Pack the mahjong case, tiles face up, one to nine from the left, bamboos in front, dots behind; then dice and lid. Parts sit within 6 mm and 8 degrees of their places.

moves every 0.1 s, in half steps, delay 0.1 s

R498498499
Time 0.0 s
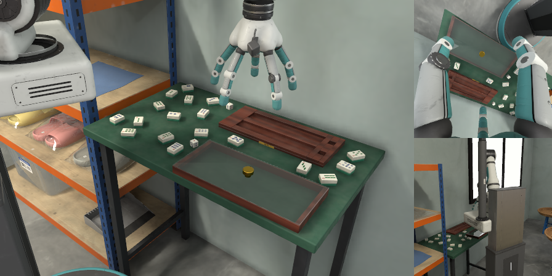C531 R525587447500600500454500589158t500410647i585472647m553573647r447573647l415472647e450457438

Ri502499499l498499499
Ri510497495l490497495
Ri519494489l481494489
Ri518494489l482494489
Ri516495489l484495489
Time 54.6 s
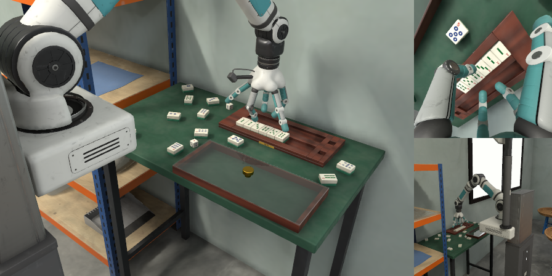C531 R540636511499600501573500569051t500466647i611464630m520528646r480526647l391465632e485506456

R406496585500482500500l496499496
R406498585500482500500
R408498586500482500500
R407498588502482501500
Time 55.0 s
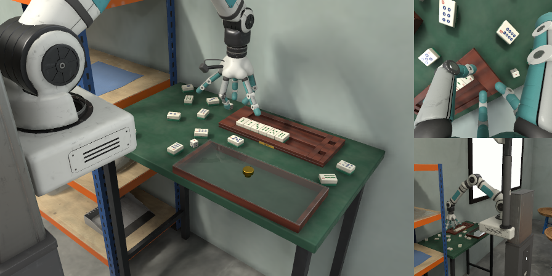C531 R519635530500600500563500578051t500466647i613463629m520528646r481527647l390465632e475506465

R406500585502482501500
R406504585500480500500
R409512582500480500500
R415520579502480501500
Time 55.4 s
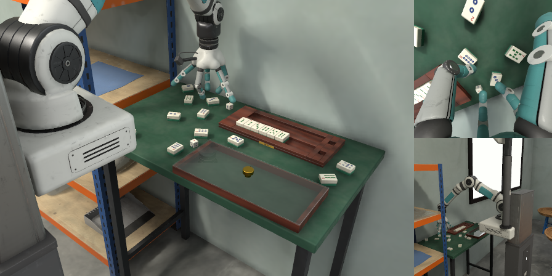C531 R499636549501600500551500586051t500466647i613463629m520528646r481527647l390465632e465510475

R435524559502482501500
R461526535502486501500
R483520514
hold
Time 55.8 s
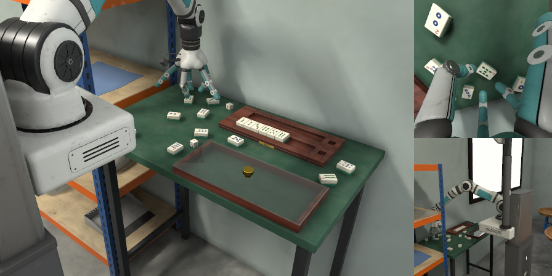C531 R487642560500600500541500591051t500466647i613463629m520528646r481527647l390465632e459518482

R501498498500500500500
hold
hold
R500506496
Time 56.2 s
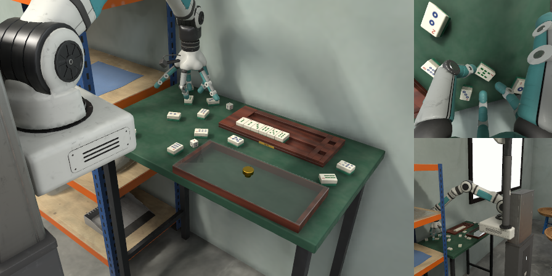C531 R487642560500600500541500591051t500466647i613463629m520528646r481527647l390465632e458519483

R502518496500498500500
R502524496
R501522498t500501500r500499500l497499497
R501512498t500504500m498498500r502497500
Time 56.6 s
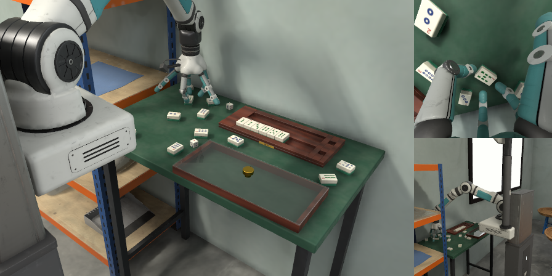C531 R487647560500600499540500592051t500466647i613463629m520528646r481527647l390465632e459521484

Rt500505500m497497500r503496500
Rt500505500m497497500r503496500
R499498497t500504500m498496500r502497500
Rt500501500m501500500r500499500
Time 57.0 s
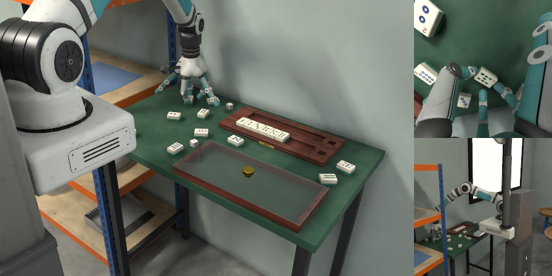C531 R487648560500600500540500592042t500472647i613463629m517525646r483523647l390465632e459522484

Rt500502499i498501502m500499500r501498499l499499499
R501486498t500502499i496501504m499499499
R502470496502502501500i496502504l500499500
R517452481503508499500i496501503r501499500l501500500
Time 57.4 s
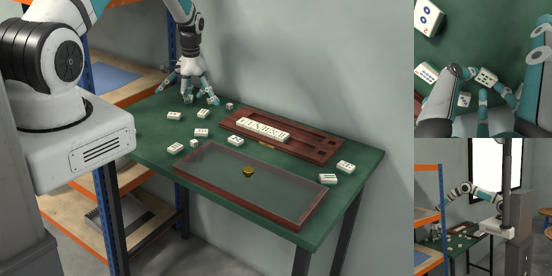C531 R487646560500600500540500592040t500473646i611464631m517524646r484522646l389464631e459522484

R543438458503514499500i498501502
R568444434503518499500i499501501m500498500l501501501
R583460421503518499500l502501502
R588476414503518497500
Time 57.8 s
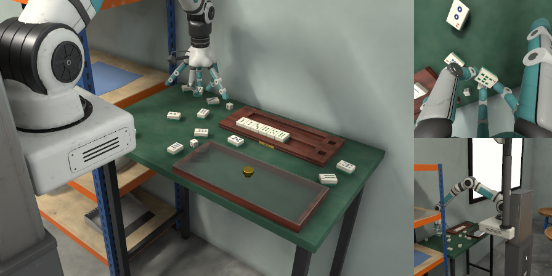C531 R498636550501600502550498587039t500473646i608465633m517524646r485521646l391464632e462511477

R588484414503518497500i499500500
R589490412503516499500
R591494413503516499500
R591498413501516498500
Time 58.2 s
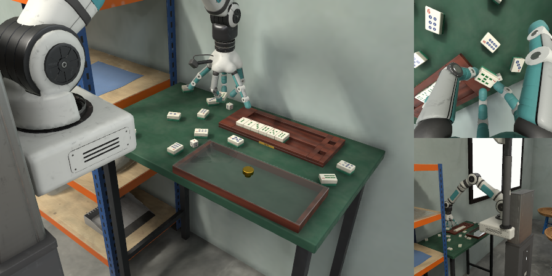C531 R517633533502600505560495580039t500473646i606466634m518524647r485521646l393465634e470504467

R591498413502516496500
R591498413503516497500
R590498410503518497500
R590502410503518499500
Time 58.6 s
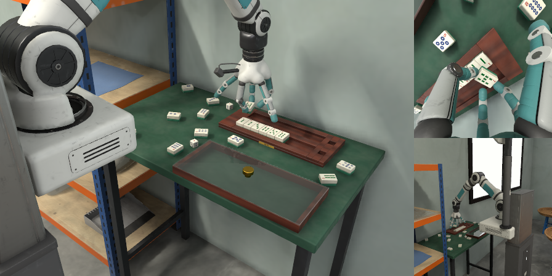C531 R536633515504600506569492572039t500473646i607465634m518524647r485521646l393465634e479502458

R591504413503518499500
R587508416505518498500
R581516420505518498500m498499499
R562522438503516499500
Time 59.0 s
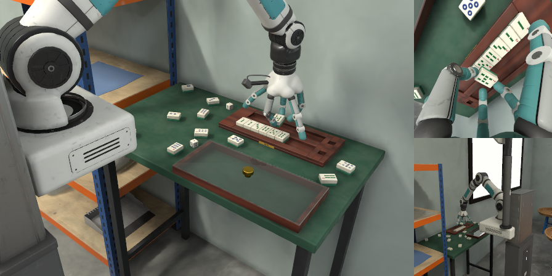C531 R555635497506599509578490561039t500473646i607465634m518524647r485521646l393465634e488503449

R538526464501512498500
R515520485501508498500m500498500
R502508495
hold
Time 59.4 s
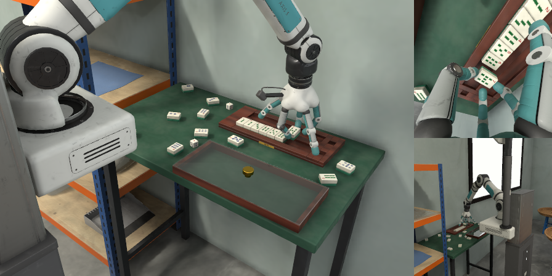C531 R563639490507599510583489555039t500473646i607465634m517524647r485521646l393465634e494508446

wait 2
Rm499498499
R500500500
R499508497
R499518497502500501500
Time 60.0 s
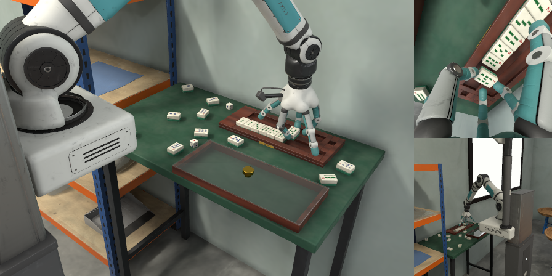C531 R563640490507599509583489555039t500473646i607465634m517524647r485521646l393465634e494508446

R499520497
R498516499
R495508496
R495502496
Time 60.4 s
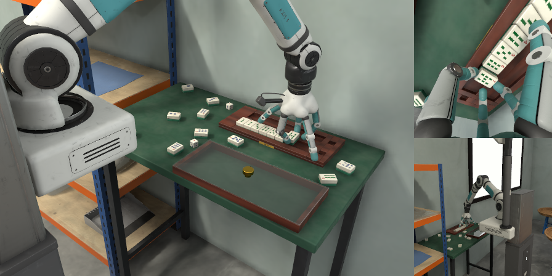C531 R563644490507599510583489555039t500473646i607465634m517524647r485521646l393465634e495510446

R499500497496500505500
R499504502492500508500
R499506506490500509500t500501500m500499500
R499506506490500507500t500499500m501500500
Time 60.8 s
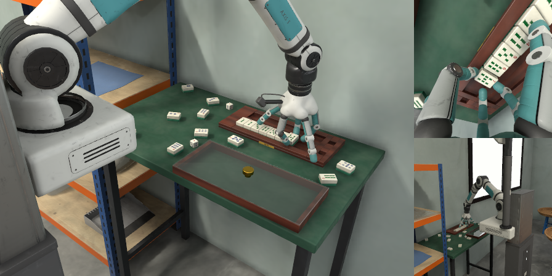C531 R562645490504600507583493555039t500473646i607465634m517524647r485521646l393465634e496512447

Rm501501500r499501500
Rt500498500
Rt500498500m501501500r499502500
Rt500495500m502503500r498503500
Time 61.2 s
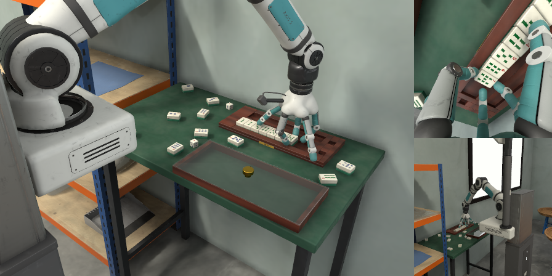C531 R562646490501600503583498555040t500473646i607465634m518525647r484521646l393465634e497515449

Rt500493501m502503500r497504500
Rt500493501m501502500r498503500
Rt500494501
R497488497500496500500t500495501
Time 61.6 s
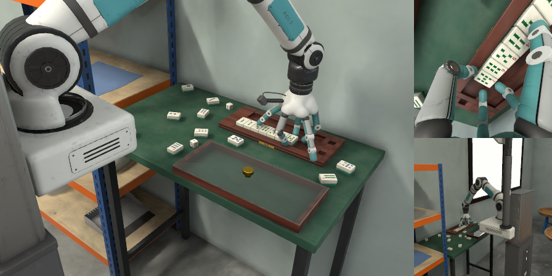C531 R562646490501600503583498555048t500469646i607465634m520528647r482525646l393465634e497515449

R497474497500490500500
R505464485501466498500t500500501i502499499r499501500l498499498
R512466468499436497500t500502500i504499497l496499497
R517476451497416497500i504499497r499502501l496499496
